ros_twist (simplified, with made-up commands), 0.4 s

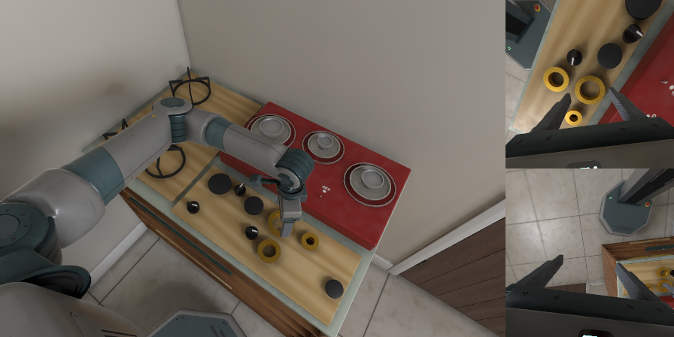R 360 -357 296, -1 0 -100, 0 100 0, 128. L 542 137 69, 0 0 -100, 60 80 0, 94. Base. Camera 256 -64 827, 36 43 -83, 77 -64 0

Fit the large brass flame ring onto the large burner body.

right_twist: {linear: {x: 0.000, y: 0.000, z: 0.000}, angular: {x: 0.00, y: 0.00, z: 0.00}}
right_gripper: {position: 0.128}
left_twist: {linear: {x: 0.000, y: -0.001, z: -0.074}, angular: {x: 0.00, y: 0.00, z: 0.00}}
left_gripper: {position: 0.094}
cmd_vel: {linear: {x: 0.000, y: 0.000}, angular: {z: 0.000}}
